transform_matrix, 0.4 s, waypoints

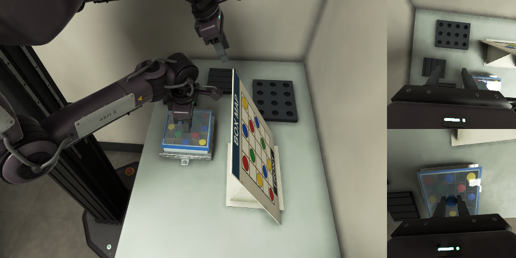R 288 55 75, 0 1 -100, 0 -100 -1, 26. L 387 231 207, 39 0 -92, 0 -100 0, 50. Base. Camera 392 -420 708, -11 58 -80, 99 11 -5
right matrix: 1.000 0.001 0.001 0.288 0.001 -1.000 0.005 0.055 0.001 -0.005 -1.000 0.075; gripper: 0.026
left matrix: 0.922 0.000 0.386 0.387 0.002 -1.000 -0.003 0.231 0.386 0.003 -0.922 0.207; gripper: 0.050
base: 0.000 0.000 0.000

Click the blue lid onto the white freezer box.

right matrix: 1.000 0.001 0.000 0.290 0.001 -1.000 0.004 0.055 0.000 -0.004 -1.000 0.076; gripper: 0.040
left matrix: 0.923 0.000 0.386 0.388 0.001 -1.000 -0.002 0.231 0.386 0.002 -0.923 0.207
